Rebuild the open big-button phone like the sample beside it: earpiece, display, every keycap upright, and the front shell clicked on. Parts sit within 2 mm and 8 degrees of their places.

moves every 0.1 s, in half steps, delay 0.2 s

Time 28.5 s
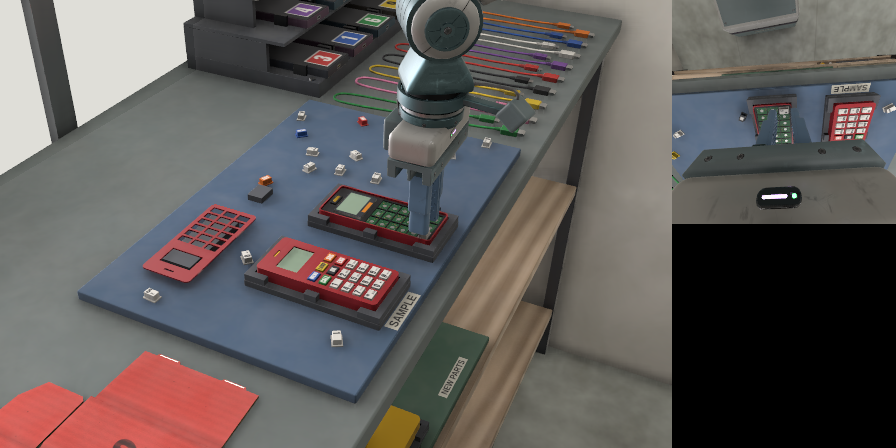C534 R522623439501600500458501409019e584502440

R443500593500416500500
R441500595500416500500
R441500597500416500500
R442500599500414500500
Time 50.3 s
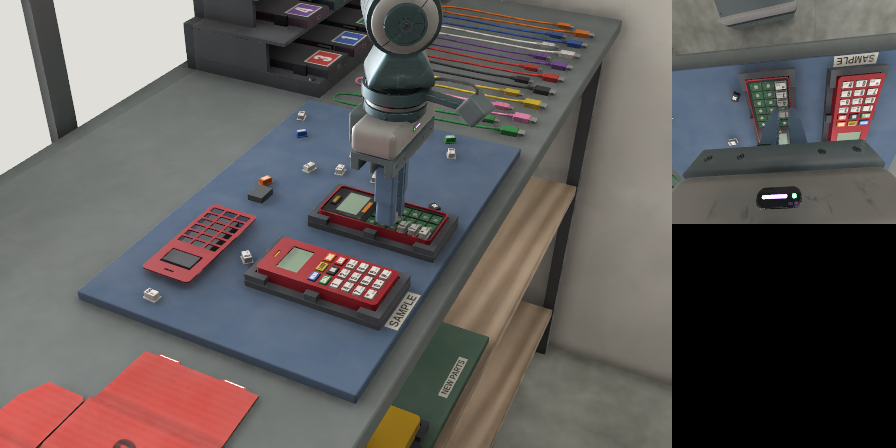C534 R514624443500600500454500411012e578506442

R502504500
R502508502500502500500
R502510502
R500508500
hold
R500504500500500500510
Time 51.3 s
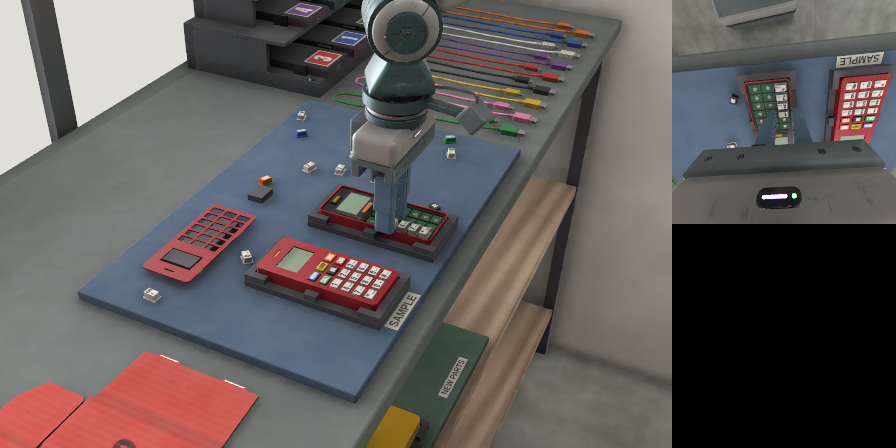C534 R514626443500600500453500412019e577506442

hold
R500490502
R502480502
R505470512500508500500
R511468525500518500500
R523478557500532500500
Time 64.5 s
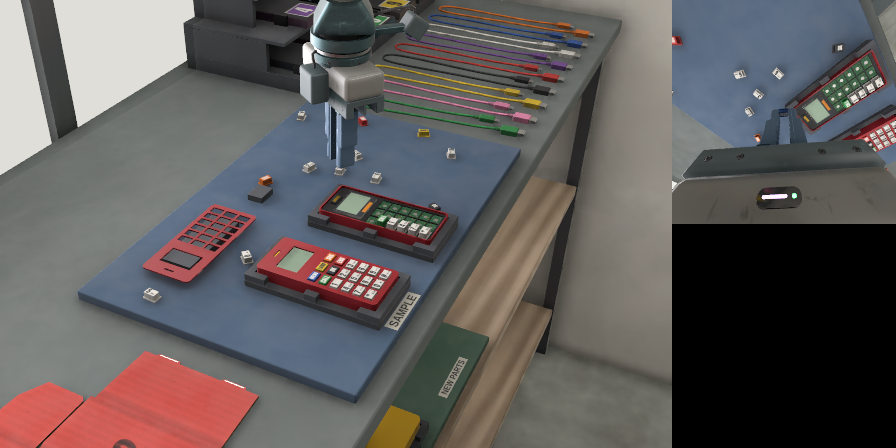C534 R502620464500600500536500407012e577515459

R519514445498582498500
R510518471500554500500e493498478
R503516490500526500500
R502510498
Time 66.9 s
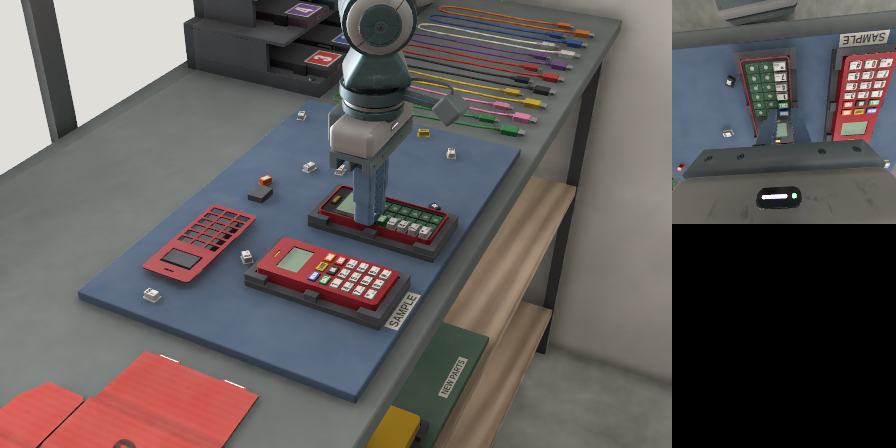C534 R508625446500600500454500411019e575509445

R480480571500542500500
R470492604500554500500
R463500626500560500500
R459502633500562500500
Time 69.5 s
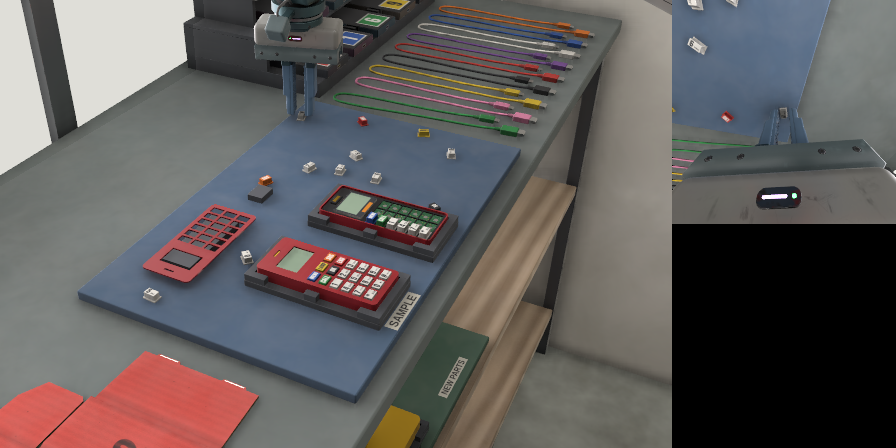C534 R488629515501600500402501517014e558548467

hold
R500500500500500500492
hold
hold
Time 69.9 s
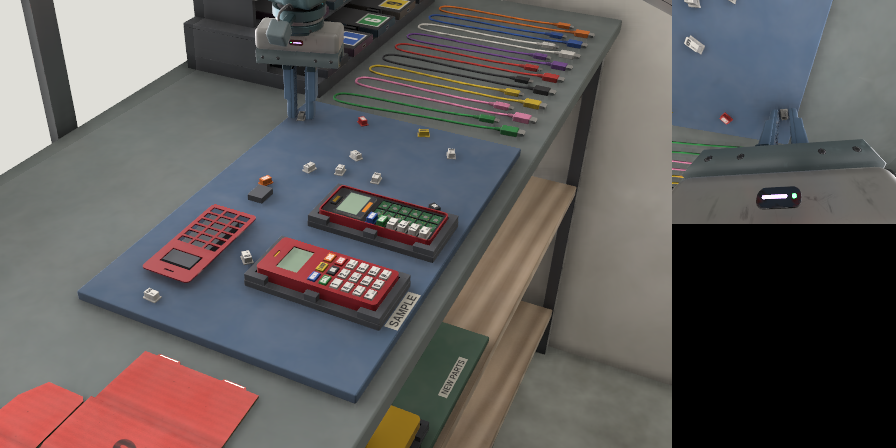C534 R488631515501600500402501517014e558548468

hold
R500500500500500500497
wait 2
R500490500
R500478498500496500500
R505466488500478500500
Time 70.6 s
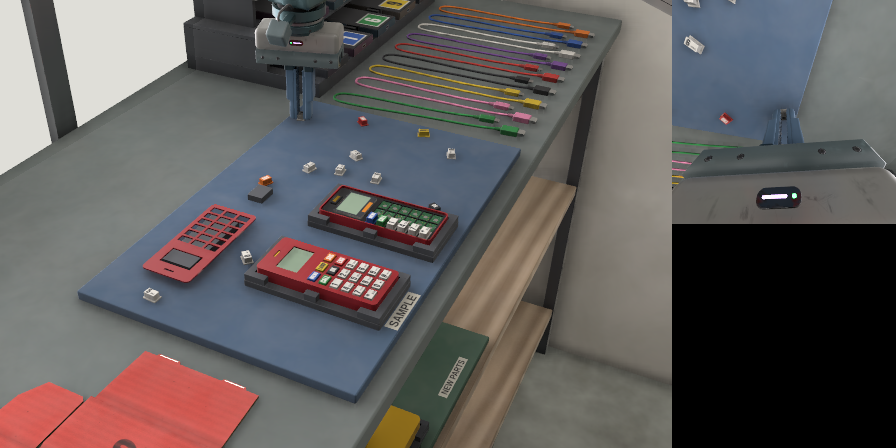C534 R488631515501600500402501517007e558548468

R516462471500452500500
R535460442500420500500e543410488
R551462413500396500500e559392485
R560476396500386500500
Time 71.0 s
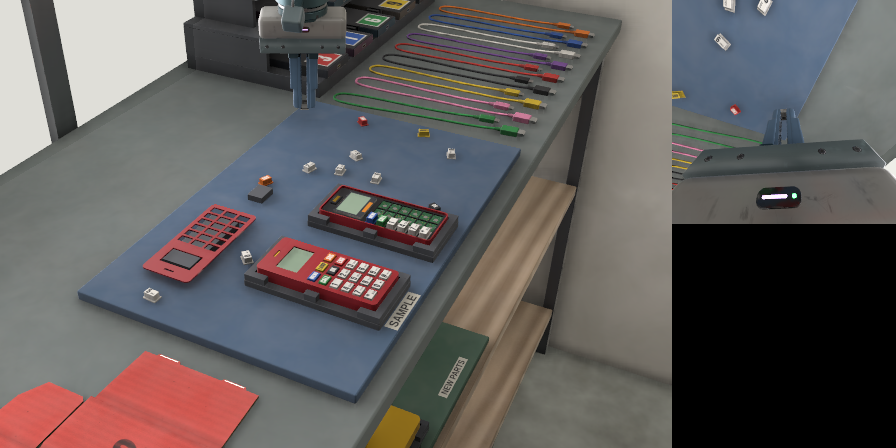C534 R490624511501600501400501495007e560542466

R562490390500384498500
R564500388500382498500
R564500388498382498500
R564500390498382498500
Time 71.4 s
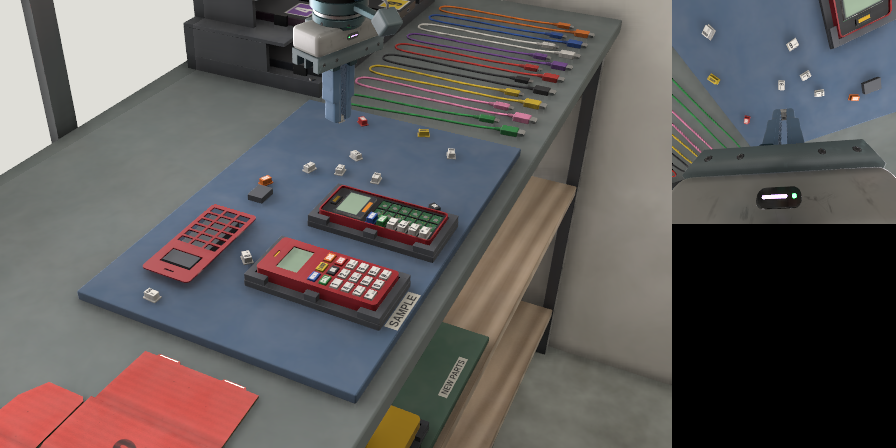C534 R502620490501600501435501424007e572521462

R564502390498384498500
R564502388500384498500
R562500392500384500500e543466488
R557504403498384500500
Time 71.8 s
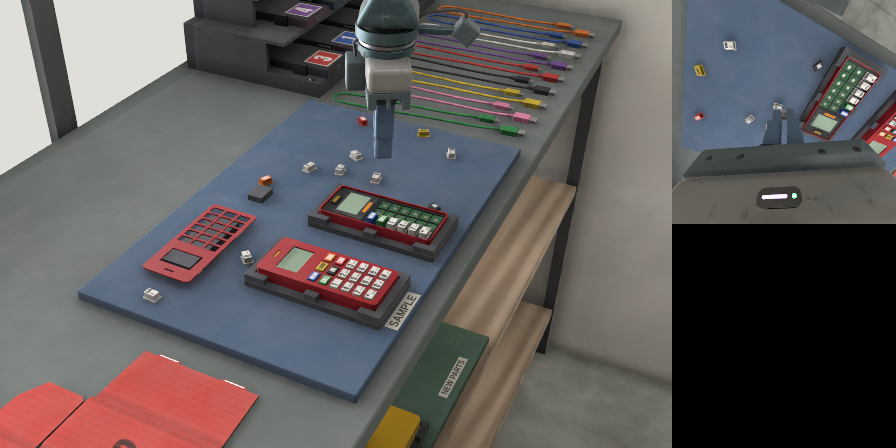C534 R515620468501600500513500401007e583509457

R549510417498390498500
R533516444500416498500
R516516469500446500500
R507514490498474500500
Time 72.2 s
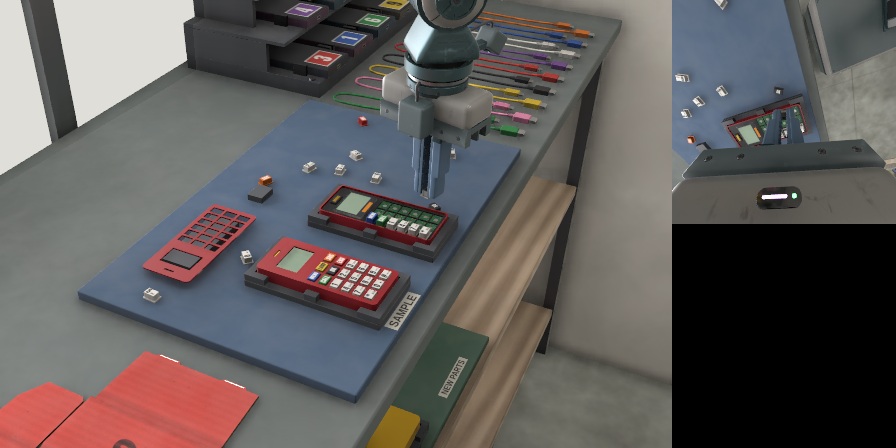C534 R526621448501600500580499440007e590504455

R502510496
hold
hold
R500500502
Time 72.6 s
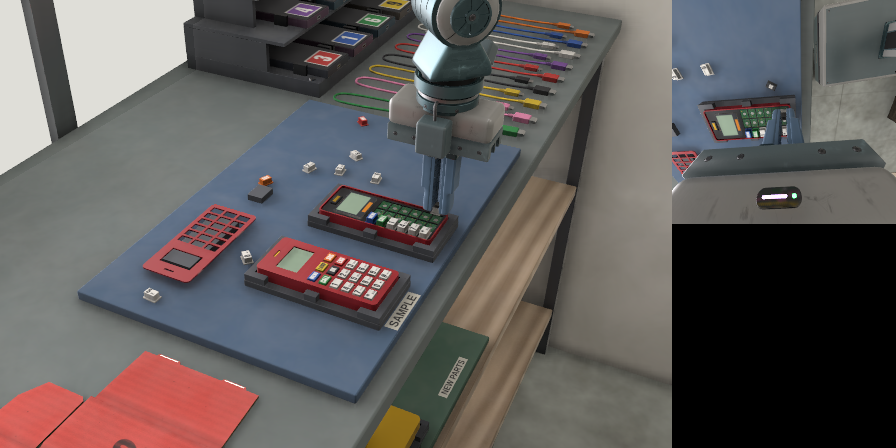C534 R527624446501600500589499455007e590504456

hold
hold
hold
R500504500
R500508498
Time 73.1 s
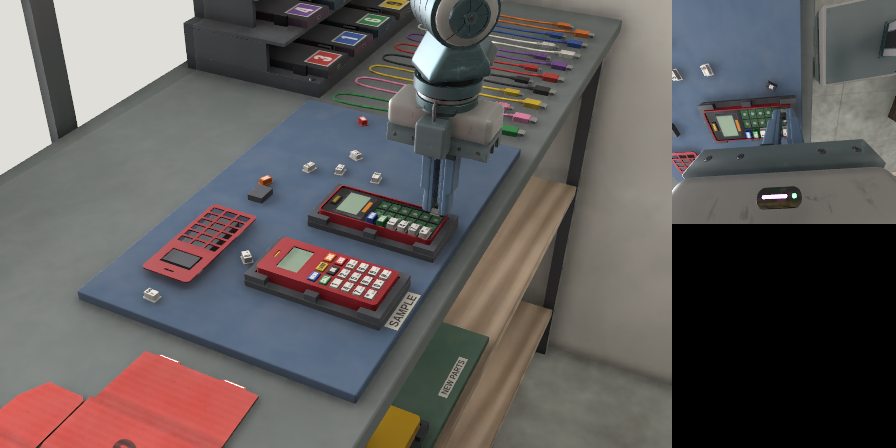C534 R527624446501600500589499454007e590505456

R500510498
R500508500
R500506500
R500504500500500500507
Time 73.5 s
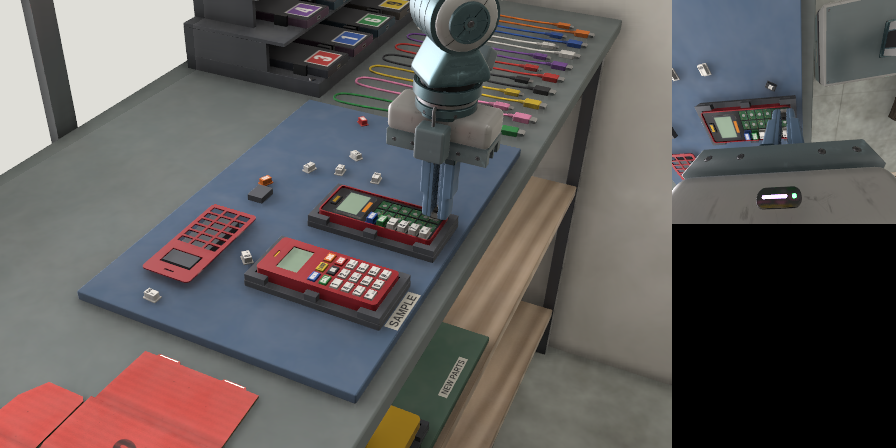C534 R527625446501600500589499454007e589505457

R500502500
hold
hold
hold
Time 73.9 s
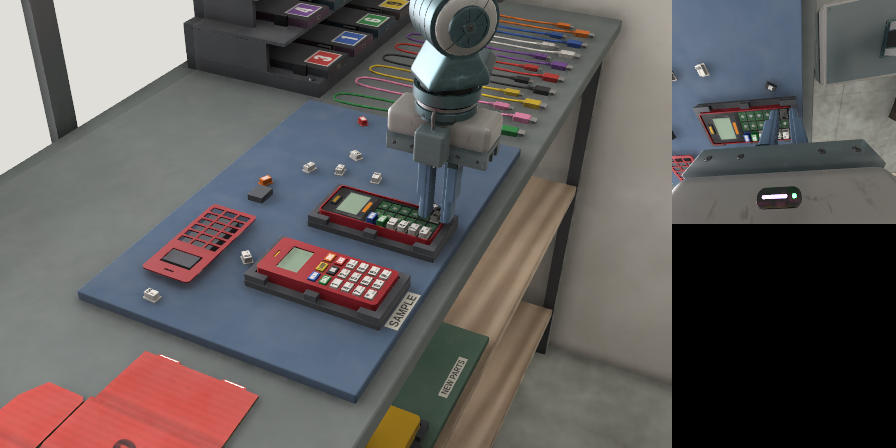C534 R527626446501600500589499454014e589506457

hold
R500490500
R500480502502498500505
R496472508502482500500
R491470515500460500500
R482480535500432498500
R473492552500412498500
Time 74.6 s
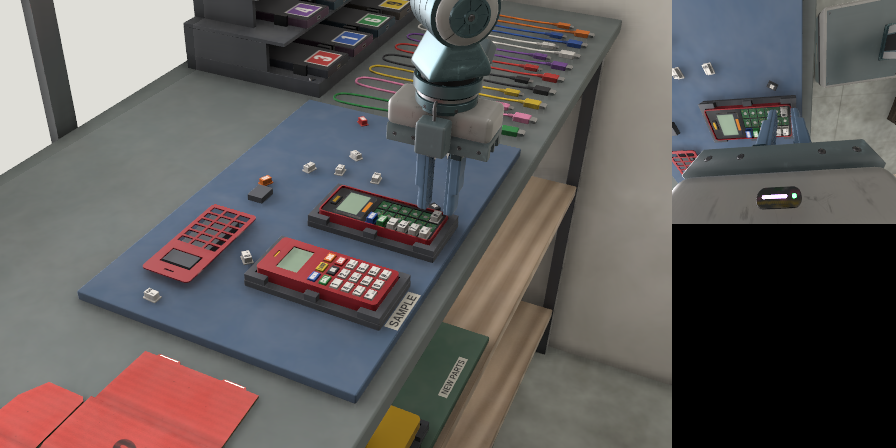C534 R527623446501600501591500458019e590504456

R467500562500404500500e502548572
R466500564500402500500
R466500564500402500500
R465500562500400500500
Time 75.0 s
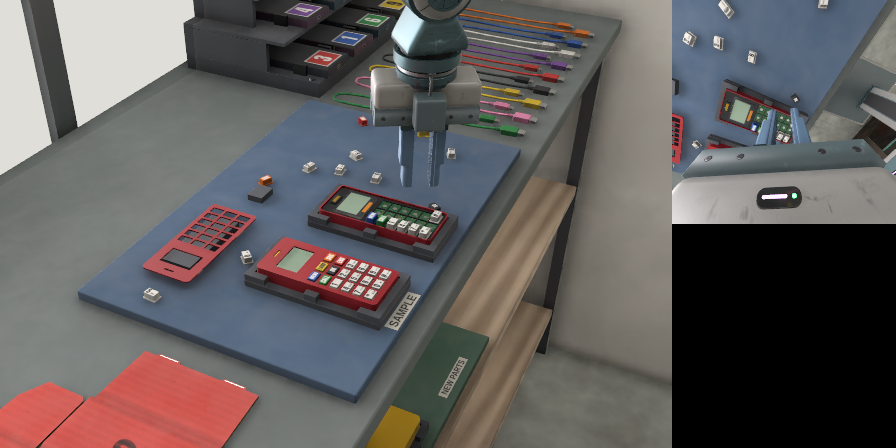C534 R522620455501600501599499513019e592510467

R469506558500402500500
R475514550500408500500
R482524533500428500500
R491528519500454500500
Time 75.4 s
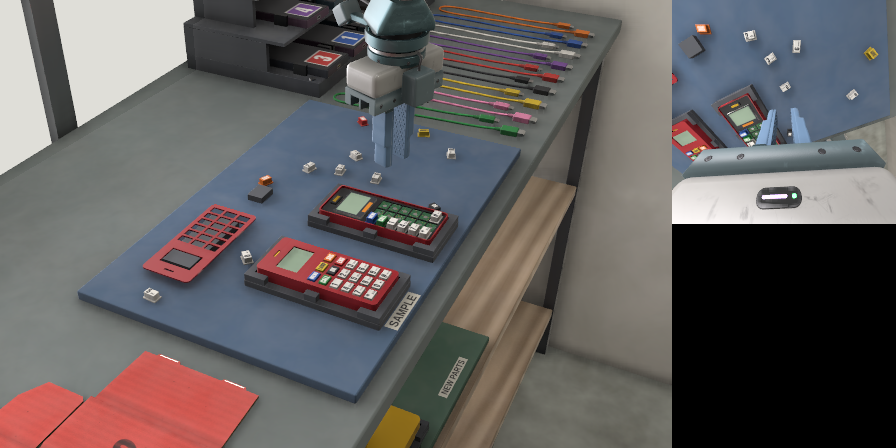C534 R515620468501600501567499574019e592521479

R496520506500478500500
R498512502
hold
hold
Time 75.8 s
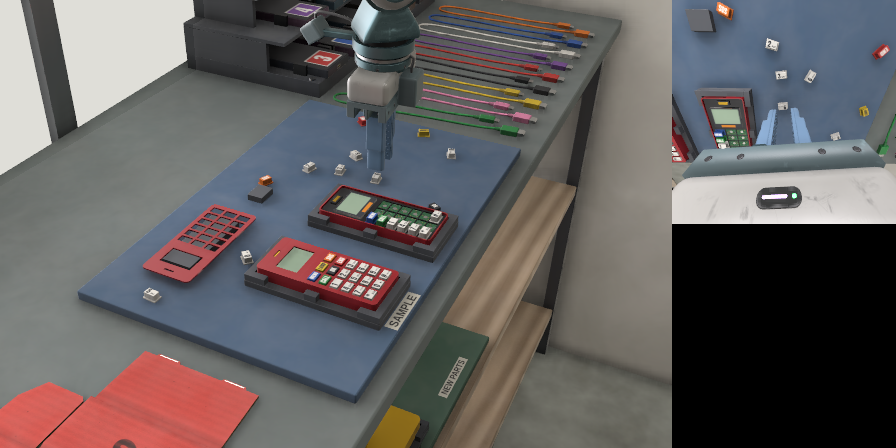C534 R513625473501600501536499593019e590528484

hold
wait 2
R502510498
R502518498
R500522498
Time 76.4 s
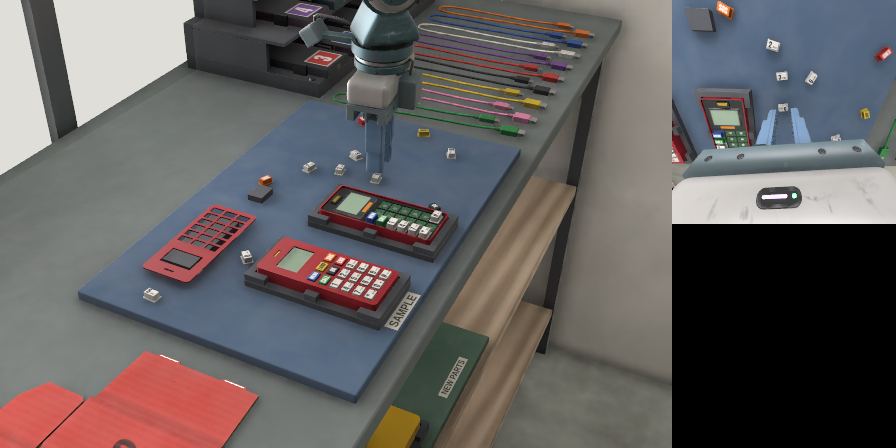C534 R512626473501600501536499593019e590529484

R498518500
R500512500
R500508500
hold
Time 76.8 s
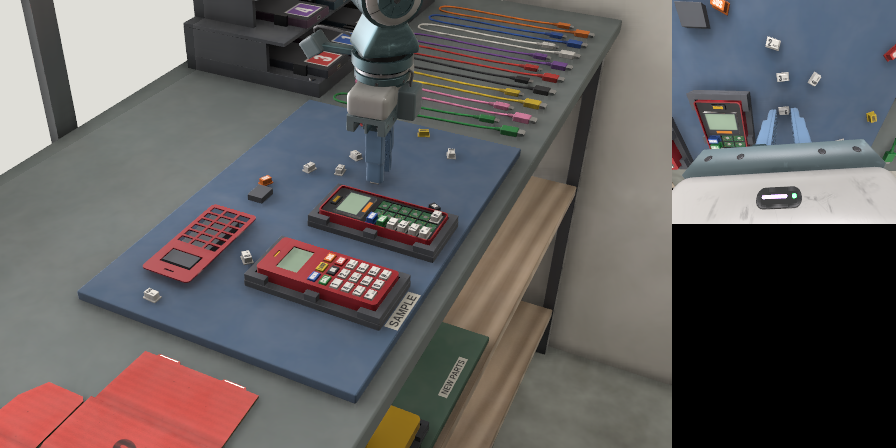C534 R512630473501600501536499593019e589530485

hold
R500500502500500500490
hold
hold
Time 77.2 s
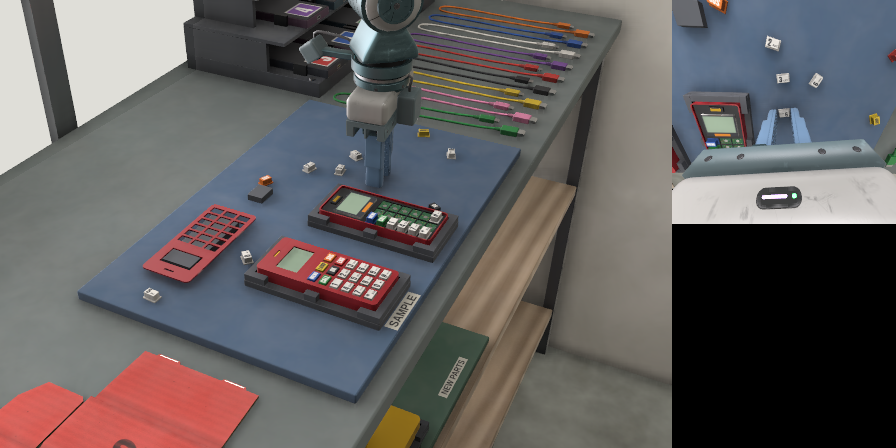C534 R512631473501600501536499593019e588531485

R502500500500500500495
hold
hold
R500498500500500500504
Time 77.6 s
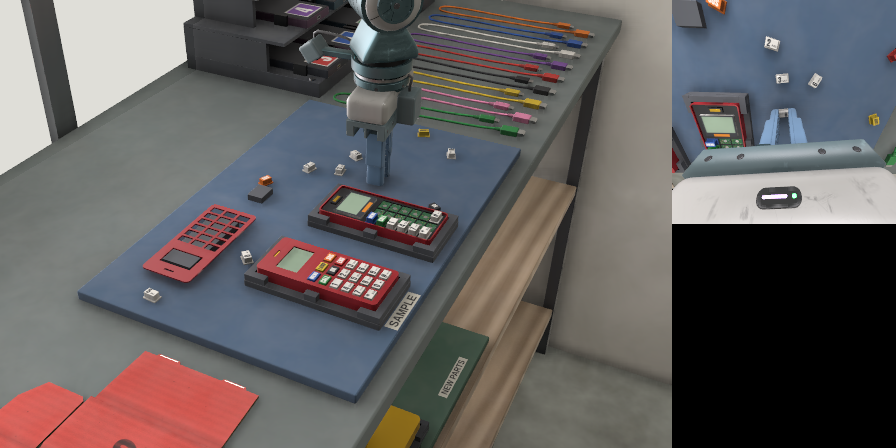C534 R512631473501600501536499593012e589531485

hold
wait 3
R500492500
R500480498498504502500e510494501
R502468496498522502500e512484495
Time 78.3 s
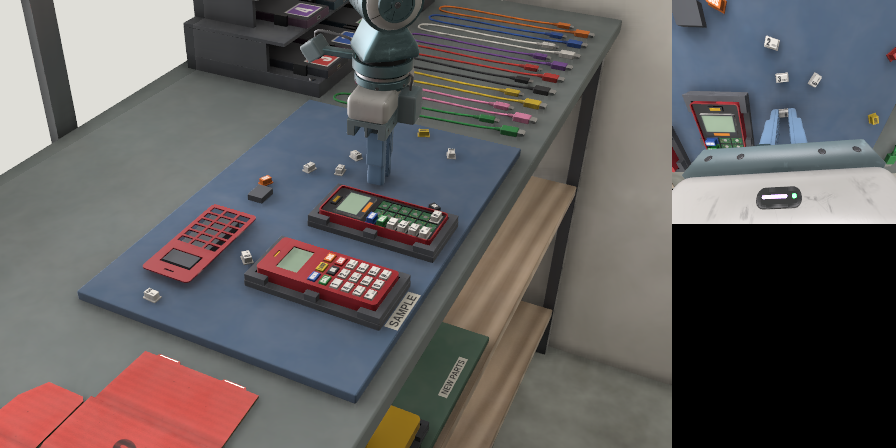C534 R513631473501600501536499593012e589531485

R504462492500548500500e509470481
R507460480500580500500
R510464471500602500500
R514478467500614500500
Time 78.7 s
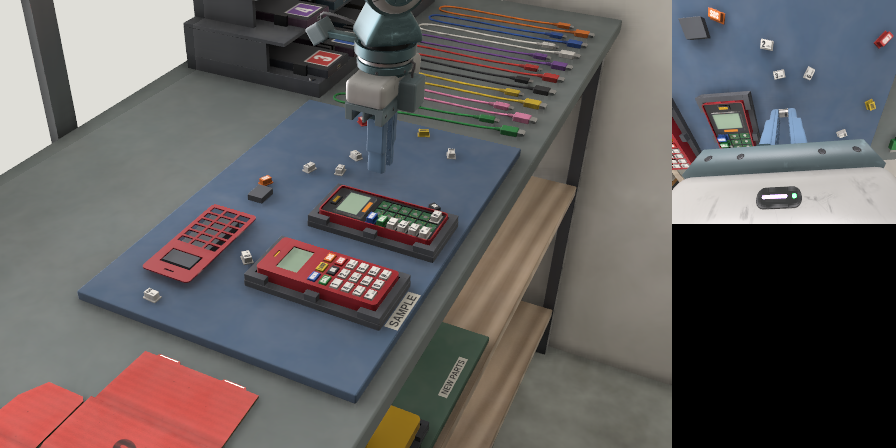C534 R513625472500600500550500586012e591527483

R514492465500616500500
R514500463498618500500
R516500465498618500500e493464450
R516500465498618500500e493466450
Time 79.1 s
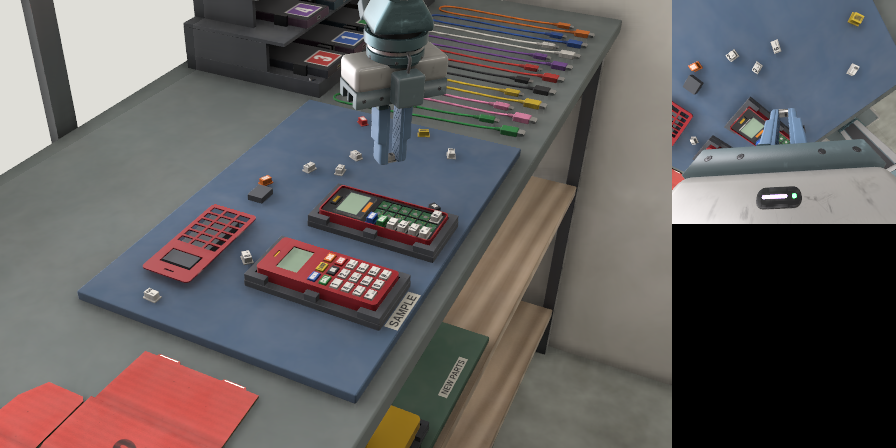C534 R515620466500600500596500527012e590516473

R514500465500618498500e491468446
R514500465500618498500
R516500465500618500500
R516500465500618500500
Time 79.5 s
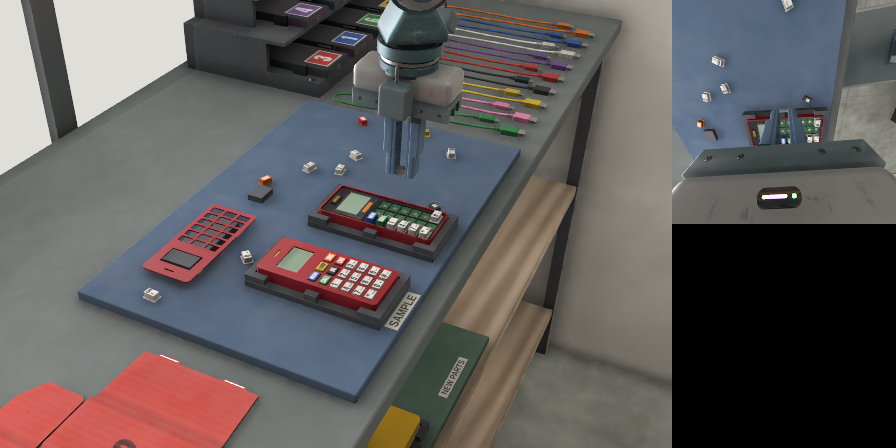C534 R518620459500600500585500447012e589509462

R516500465498616500500
R512504469498616500500
R511508475500610500500
R507514482500584500500
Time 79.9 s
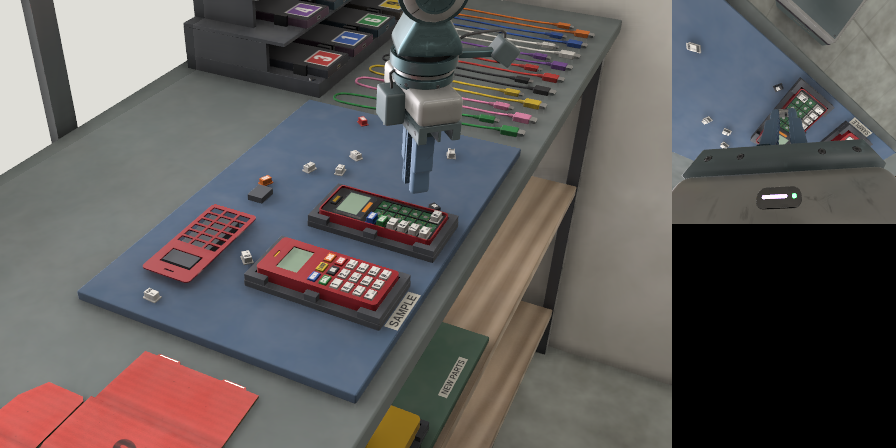C534 R521620451500600500517500401012e587503450

R503516490500554500500
R502514498498526500500
R502510500
hold
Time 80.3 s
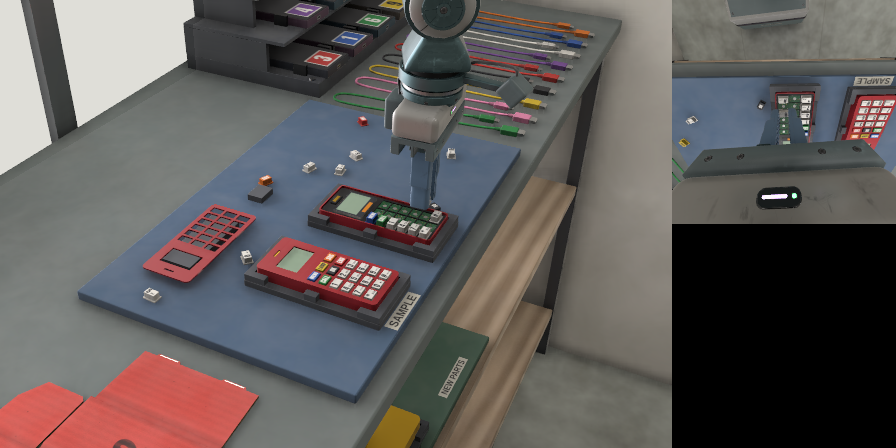C534 R523623447500600500458500409012e585501443

R500502500500500500500
R500500500
hold
hold
R502504500
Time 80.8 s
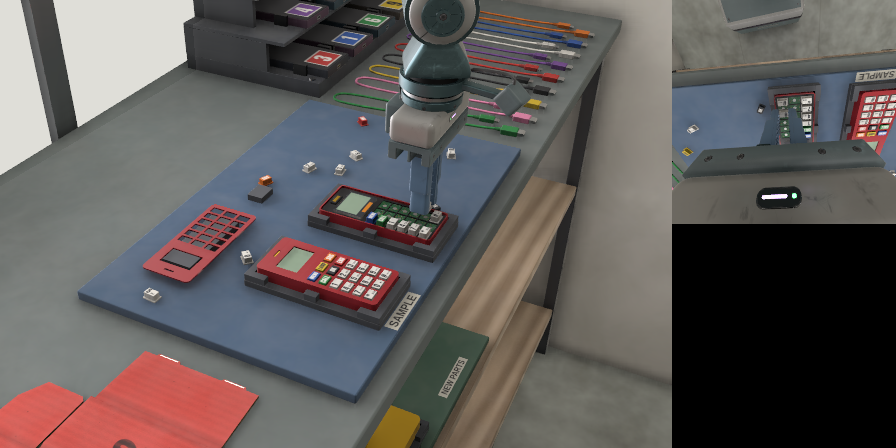C534 R523624448500600500454500411012e585502443

R502508500
R502510500
R500508500
R500506500
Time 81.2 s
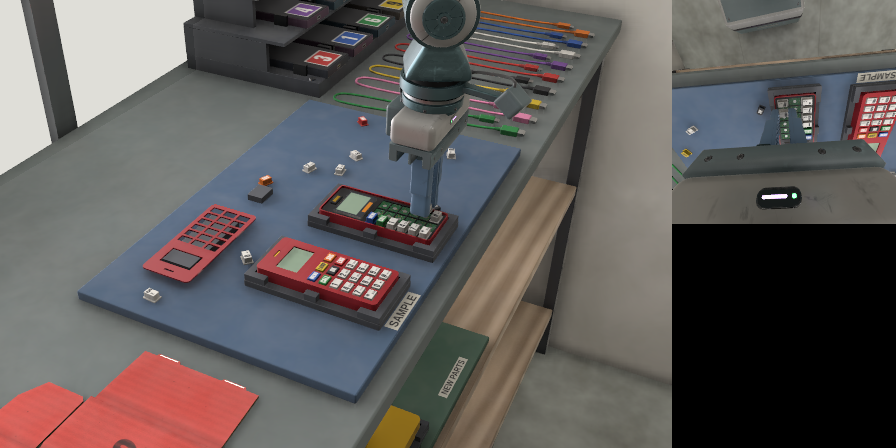C534 R523625448500600500454500411012e584502443

R500504500502500500510
R502502500502500500507
hold
hold
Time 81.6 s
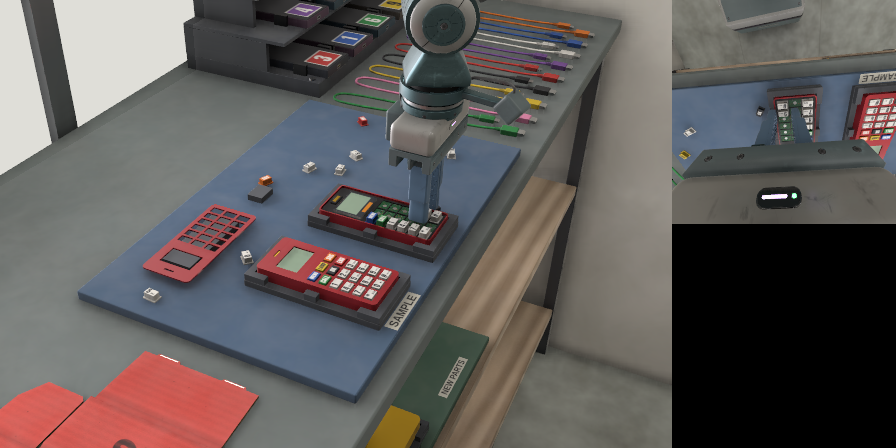C534 R523626447500600500454500411022e583503443

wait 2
R500490500
R498480502498498498500
R493470514500484498500e515496515
R486470533500466500500
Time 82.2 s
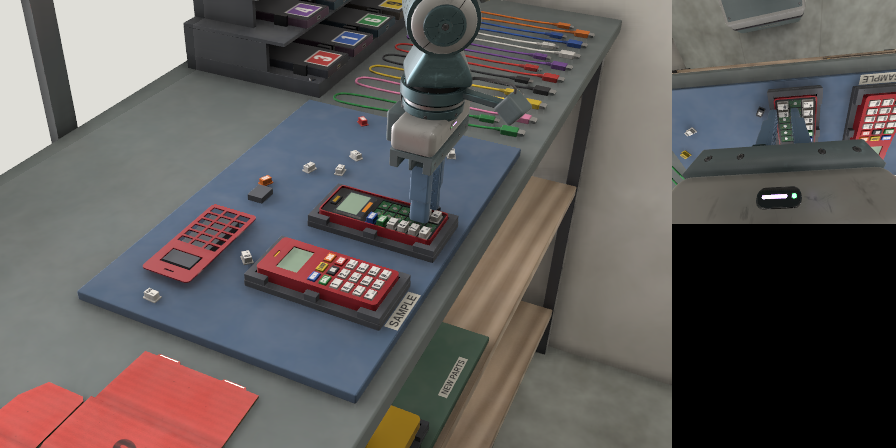C534 R524626447500600500454500411019e584502443

R470480566500444500500
R455492597500428500500
R445500617500420500500
R445500621500420500500
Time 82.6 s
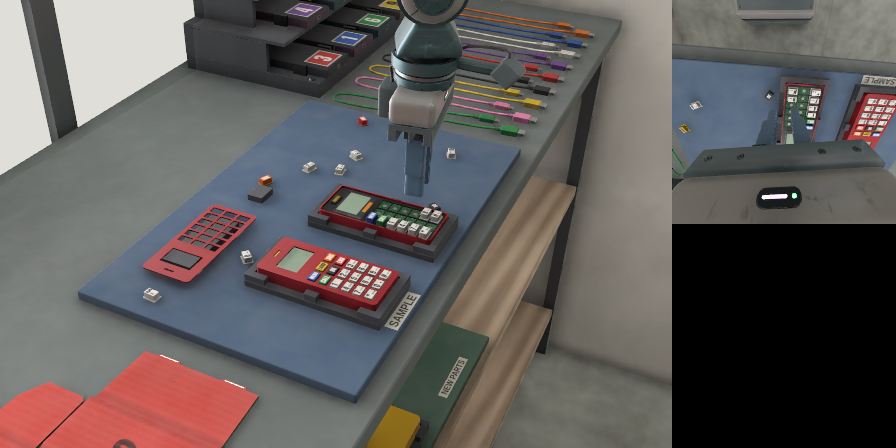C534 R521620454501600500475500403019e586503448

R448506611500420500500
R455514595500424500500
R472524564500442502500
R484526535500462502500
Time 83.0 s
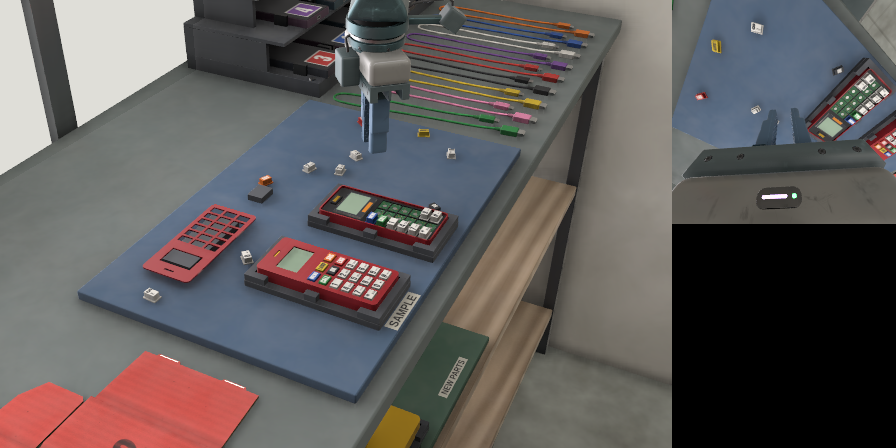C534 R510620478501600500531499405019e582515464

R495520512502480502500
R498512504
R500506500500500500500
hold
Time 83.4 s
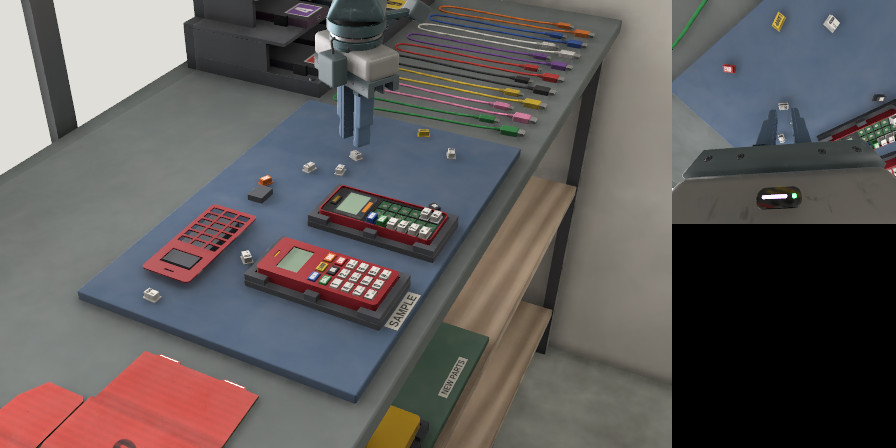C534 R505625487501600500558499419019e580523472

hold
hold
hold
hold
R500508498
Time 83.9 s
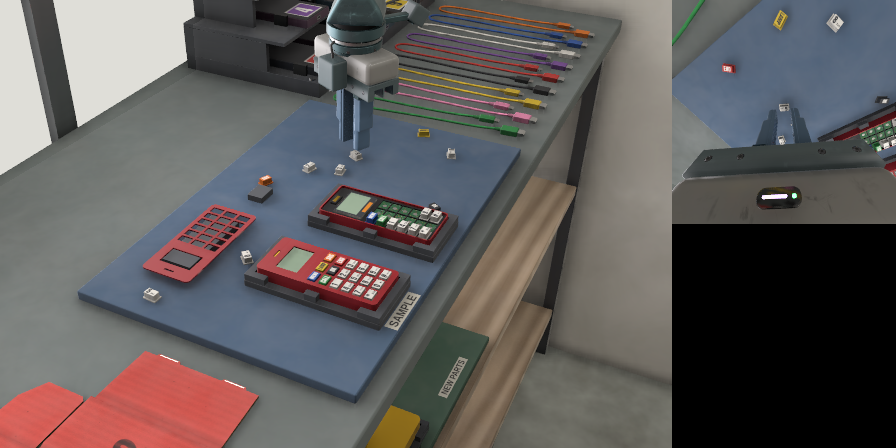C534 R505626487501600500558499419019e580523472

R502518498
R500522500
R500518500
R500512500
R502508500
